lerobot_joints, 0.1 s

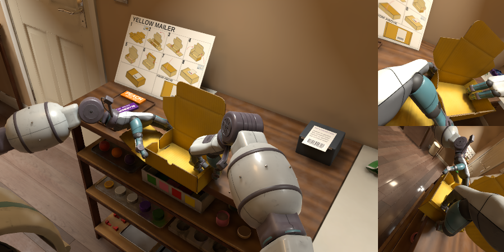R joints 78 40 -54 99 78 -70 -48, 733 -101 873, 21 -6 -98, 2 100 -6, 23, tips 22 39 153, 30 84 154, 6 81 154. L joints 54 43 -34 102 76 -43 47, 741 95 881, -9 -86 -50, -99 3 12, 119, tips 20 19 147, 31 -137 146, 7 -139 151. Torso joints 446. Base. Camera 56 -507 1624, 66 47 -59, 59 -81 1
{"right_j1.pos": 78.0, "right_j2.pos": 40.1, "right_j3.pos": -53.8, "right_j4.pos": 99.0, "right_j5.pos": 78.1, "right_j6.pos": -70.1, "right_j7.pos": -47.5, "right_grip.pos": 20, "right_thumb_x.pos": 21.9, "right_thumb_y.pos": 38.6, "right_thumb_z.pos": 152.6, "right_index_x.pos": 29.8, "right_index_y.pos": 83.6, "right_index_z.pos": 154.3, "right_middle_x.pos": 5.7, "right_middle_y.pos": 81.2, "right_middle_z.pos": 154.0, "left_j1.pos": 53.6, "left_j2.pos": 42.6, "left_j3.pos": -34.3, "left_j4.pos": 102.0, "left_j5.pos": 75.9, "left_j6.pos": -42.6, "left_j7.pos": 47.4, "left_grip.pos": 100, "left_thumb_x.pos": 19.6, "left_thumb_y.pos": 18.9, "left_thumb_z.pos": 146.9, "left_index_x.pos": 31.1, "left_index_y.pos": -136.8, "left_index_z.pos": 145.7, "left_middle_x.pos": 7.3, "left_middle_y.pos": -139.1, "left_middle_z.pos": 150.9, "t1.pos": 445.7, "forward.pos": 0.0, "left.pos": 0.0, "turn_left.pos": 0.0}

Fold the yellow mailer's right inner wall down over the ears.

{"right_j1.pos": 78.0, "right_j2.pos": 40.2, "right_j3.pos": -53.7, "right_j4.pos": 99.1, "right_j5.pos": 78.2, "right_j6.pos": -70.2, "right_j7.pos": -47.5, "right_grip.pos": 5, "right_thumb_x.pos": 22.0, "right_thumb_y.pos": 43.2, "right_thumb_z.pos": 151.5, "right_index_x.pos": 29.8, "right_index_y.pos": 79.0, "right_index_z.pos": 153.3, "right_middle_x.pos": 5.8, "right_middle_y.pos": 78.3, "right_middle_z.pos": 153.9, "left_j1.pos": 53.6, "left_j2.pos": 42.7, "left_j3.pos": -34.3, "left_j4.pos": 102.0, "left_j5.pos": 75.9, "left_j6.pos": -42.6, "left_j7.pos": 47.3, "left_grip.pos": 100, "left_thumb_x.pos": 19.4, "left_thumb_y.pos": 18.6, "left_thumb_z.pos": 147.3, "left_index_x.pos": 31.2, "left_index_y.pos": -135.9, "left_index_z.pos": 145.9, "left_middle_x.pos": 7.3, "left_middle_y.pos": -139.4, "left_middle_z.pos": 151.4, "t1.pos": 445.7, "forward.pos": 0.0, "left.pos": 0.0, "turn_left.pos": 0.0}
